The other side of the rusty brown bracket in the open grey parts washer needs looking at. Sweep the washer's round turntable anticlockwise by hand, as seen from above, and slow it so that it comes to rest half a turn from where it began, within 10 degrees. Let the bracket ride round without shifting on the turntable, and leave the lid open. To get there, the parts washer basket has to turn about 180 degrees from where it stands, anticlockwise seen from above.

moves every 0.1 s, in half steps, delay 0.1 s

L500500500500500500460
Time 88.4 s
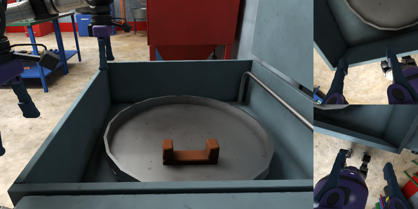C528 R437556331500600500501500400100e416510254 L456557435500600500501500400100e391512479

L510502497500500498460
L527506495499502494460
L551512489499504486460
L576516483500504480460
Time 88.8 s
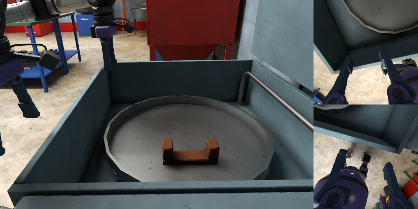C528 R437556331500600500501500400100e416510254 L460558434503600500500500400061e392513478

L590520479498506476460
L597524477499506472462e533510469
L599528477499506472500e535510465
L599528477497506472500e533514465
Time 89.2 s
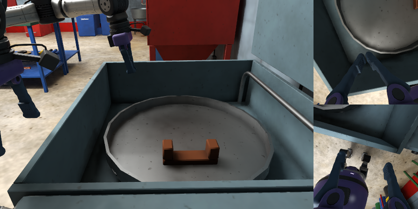C528 R437556331500600500501500400100e416511254 L480563430521598498496499400000e399515472

L599530477497506472500
L597534477499506470500
L595540477499506470500
L590546479499506470500
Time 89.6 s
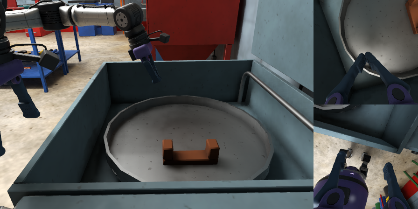C528 R437556331500600500501500400100e416510254 L502570424540591495491499400000e407519463

L586554480499506472500
L580562482497506472500
L568568484498504476500e520546454
L553574489499502486500e521542444
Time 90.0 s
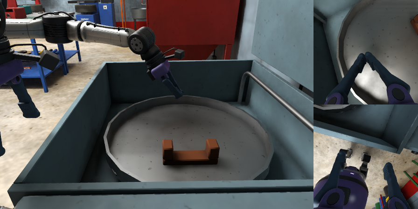C528 R437556331500600500501500400100e416510254 L520582420557582492486499401000e413529453

L537574491
L522570496
L512552497
L506536499
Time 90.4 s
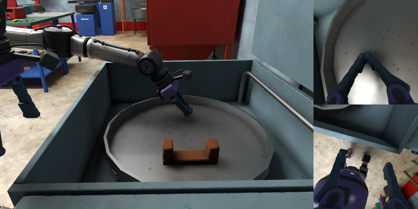C528 R437556331500600500501500400100e416510254 L527598419560580491486500401000e417538441

L502518500
L500512502
hold
hold
L494520501
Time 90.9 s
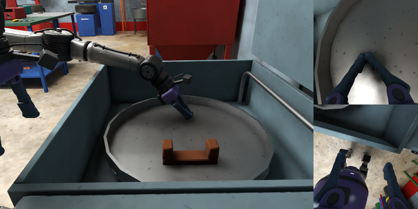C528 R437556331500600500501500400100e416510254 L528600419561579491486500401000e417540438

L486528503501500506500
L470530503503500512500
L456530502502500518500
L444530499502500522500
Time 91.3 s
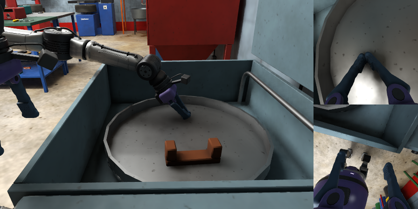C528 R437556331500600500501500400100e416510254 L524600419558581492486500401000e416540441

L436532492504502524500e493490529
L431532481503502528500
L428532473503500528500
L431532461504500524500
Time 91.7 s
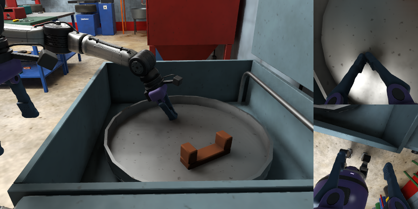C528 R436556331500600500501500400100e416511254 L511600417544589494486500401000e414536448

L436530454504502522500
L441530444502502520500
L450530439502500518500
L460530434501500514500
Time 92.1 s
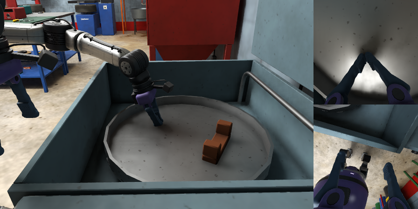C528 R436556331500600500501500400100e416511254 L499601407532595496486500401000e414534450

L467530429501502510500e513504467
L477530425e514504461
L487530422e515510453
L497528423498500498500e515512451
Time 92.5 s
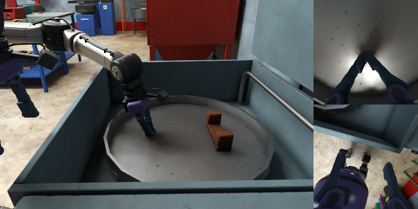C528 R436556331500600500501500400100e416510254 L494601392527596496486500401000e417533443

L507528426498500496500
L519528429499500492500
L527528432497500488500
L536528437498502484500
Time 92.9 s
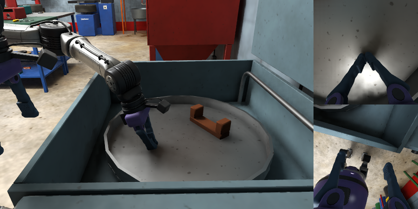C528 R436556331500600500501500400100e416511254 L497600376534594495486500401000e420534432

L544528444498502484500
L549528454498500482500
L550528463498500482500
L549528471498500482500
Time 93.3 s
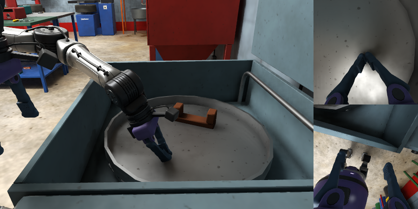C528 R436556331500600500501500400100e416511254 L507600364548588494486500401000e421536420

L544528478498500484500
L536528485497500488500
L529528489497502490500
L521528492499502494500
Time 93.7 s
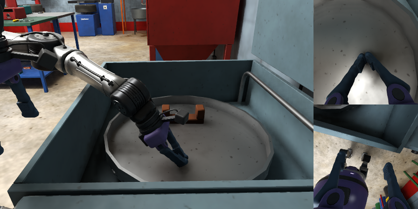C528 R436556331500600500501500400100e416511254 L517600360559580492486500401000e421539410

L511526495500500498500
L502514496
L500502498
L498498498
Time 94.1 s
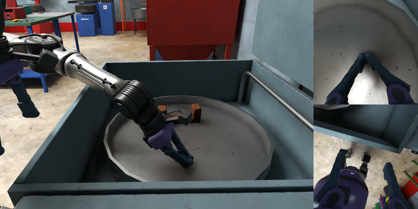C528 R437556331500600500501500400100e416511254 L519600360561579492486500401000e420540407

hold
L500498500
Le500492498
hold
